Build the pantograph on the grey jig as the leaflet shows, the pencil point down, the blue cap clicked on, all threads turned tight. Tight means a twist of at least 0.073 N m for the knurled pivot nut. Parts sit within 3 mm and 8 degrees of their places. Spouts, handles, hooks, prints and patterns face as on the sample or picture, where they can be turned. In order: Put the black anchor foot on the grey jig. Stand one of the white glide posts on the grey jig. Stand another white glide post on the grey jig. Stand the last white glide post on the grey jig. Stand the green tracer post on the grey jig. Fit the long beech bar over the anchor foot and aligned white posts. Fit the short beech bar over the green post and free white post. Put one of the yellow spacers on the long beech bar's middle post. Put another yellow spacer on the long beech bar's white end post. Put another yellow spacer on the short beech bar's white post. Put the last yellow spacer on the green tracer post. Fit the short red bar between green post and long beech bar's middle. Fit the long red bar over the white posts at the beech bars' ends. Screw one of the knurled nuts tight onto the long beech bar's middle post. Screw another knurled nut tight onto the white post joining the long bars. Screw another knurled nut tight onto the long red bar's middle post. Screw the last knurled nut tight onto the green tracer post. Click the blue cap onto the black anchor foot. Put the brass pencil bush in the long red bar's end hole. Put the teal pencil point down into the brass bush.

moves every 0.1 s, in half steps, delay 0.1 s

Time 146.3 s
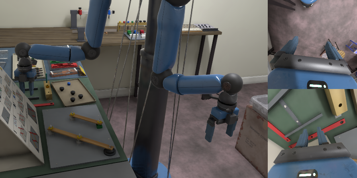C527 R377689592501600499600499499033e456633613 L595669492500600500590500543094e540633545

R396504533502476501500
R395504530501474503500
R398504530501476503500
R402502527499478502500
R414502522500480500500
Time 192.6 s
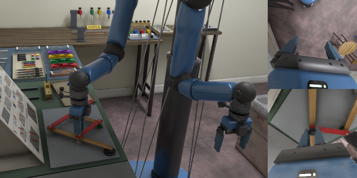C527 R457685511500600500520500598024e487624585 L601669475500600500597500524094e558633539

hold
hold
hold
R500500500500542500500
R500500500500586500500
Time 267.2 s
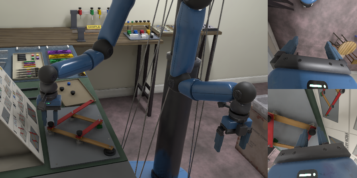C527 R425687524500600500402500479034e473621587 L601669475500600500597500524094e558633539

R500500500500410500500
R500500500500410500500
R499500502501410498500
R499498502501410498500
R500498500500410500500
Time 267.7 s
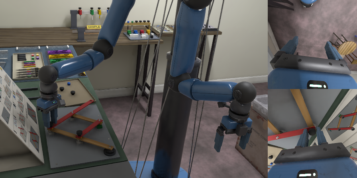C527 R425687524500600500453500412031e473621587 L601669475500600500597500524094e558633539

R502500501500416500500
R502500501500448500500
hold
R500500500500498500500
hold
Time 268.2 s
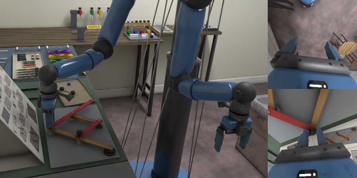C527 R425687524500600500509500400031e473621587 L601669475500600500597500524094e558633539

R500498500500506500483
R500498500500538500500
R500500500500574500500
R500500500500588500500
R500500500500590500500
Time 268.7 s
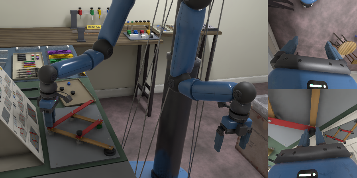C527 R425687524500600500480500402024e473621587 L601669475500600500597500524094e558633539

R500500500500590500500
R500500500499590502500
R500500500499590502500
R500500500500586500500
R500500500500554500500
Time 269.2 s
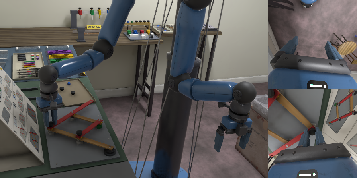C527 R425687524500600500413500450024e474621587 L601669475500600500597500524094e558633539

hold
R500500500500504500500
hold
R500500500500502500510
hold
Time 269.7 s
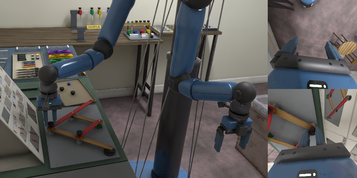C527 R425687524500600500404500472023e473621587 L601669475500600500597500524094e558633539

hold
hold
hold
hold
R500500500500540500480
R500500500500580500500
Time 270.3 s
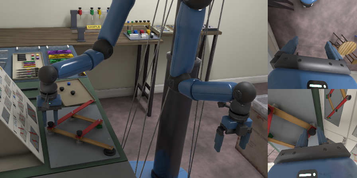C527 R425687524500600500403500477033e473621587 L601669475500600500597500524094e558633539

R500498500500592500500
R500498500499586502500
R500500500499554502500
R499500502500520500500
hold
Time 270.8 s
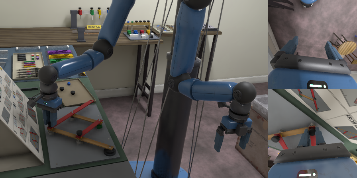C527 R425687524500600500409500542024e474621587 L601669475500600500597500524094e558633539

hold
R500500500500502500510
R500500500500502500507
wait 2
R500498500500494500500
R500498500500462500500
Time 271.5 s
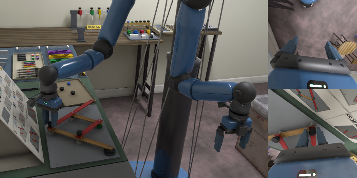C527 R425687524500600500410500543030e473621587 L601669475500600500597500524094e558633539

R500500500500430500500
R500500500500414500500
R500500500500412500500
R502498501500412500500
R502500501500418500500
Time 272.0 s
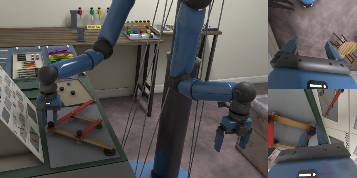C527 R425687524500600500402500482030e473621587 L601669475500600500597500524094e558633539

R500500500500450500500
R500500500500482500500
hold
hold
R499498502500538500483
